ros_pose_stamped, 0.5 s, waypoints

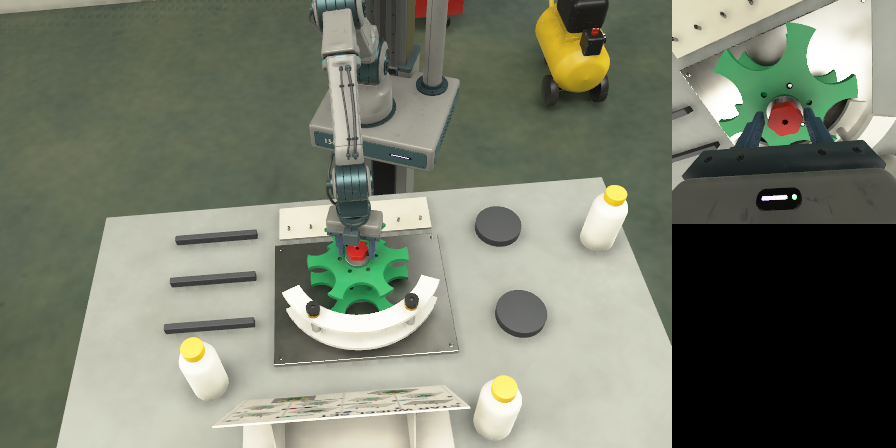R 563 148 127, 0 1 -100, -14 99 1, 57. Base. Camera 1306 450 1259, -56 -26 -79, -34 94 -7
pose: {position: {x: 0.5629, y: 0.1479, z: 0.1274}, orientation: {x: 0.072, y: -0.997, z: -0.003, w: 0.000}}
gripper: {position: 0.0571}
base: {forward: 0.0000, left: 0.0000, turn_left: 0.000}

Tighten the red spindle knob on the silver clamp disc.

pose: {position: {x: 0.5627, y: 0.1492, z: 0.1273}, orientation: {x: 0.079, y: -0.997, z: -0.004, w: 0.002}}
gripper: {position: 0.0171}
base: {forward: -0.0001, left: 0.0000, turn_left: 0.000}
